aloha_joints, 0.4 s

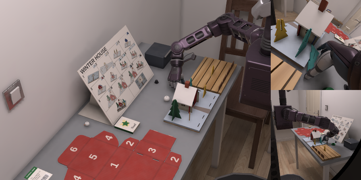R joints 78 45 -106 82 132 -59 -73, 443 -130 14, -25 4 -97, -6 100 5, 61, tips 13 -11 103, 13 89 104, 5 37 62, -9 34 55, -18 32 50. Torso joints 637. Base. Camera -119 1273 1242, 39 -67 -63, -88 -47 -5
[1.365, 0.777, -1.844, 1.424, 2.306, -1.036, -1.272, 0.76, 0.013, -0.011, 0.103, 0.013, 0.089, 0.104, 0.005, 0.037, 0.062, -0.009, 0.034, 0.055, -0.018, 0.032, 0.050, 0.637, 0.000, 0.000, 0.000]

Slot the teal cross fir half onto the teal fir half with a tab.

[1.364, 0.776, -1.844, 1.422, 2.305, -1.035, -1.273, 0.47, 0.013, -0.001, 0.104, 0.013, 0.084, 0.105, 0.006, 0.037, 0.062, -0.009, 0.034, 0.055, -0.018, 0.033, 0.050, 0.637, 0.000, 0.000, 0.000]
